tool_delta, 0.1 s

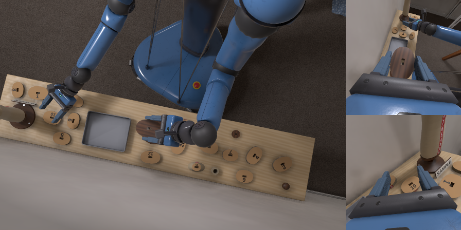R -505 1287 118, -67 34 -66, -68 8 73, 70. L -79 1046 45, -75 65 10, 14 0 99, 59. Base. Camera 1389, 0 100 9, 100 0 0

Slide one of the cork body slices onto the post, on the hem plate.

R501528510483496507500 L500500500500501500482 B500500500
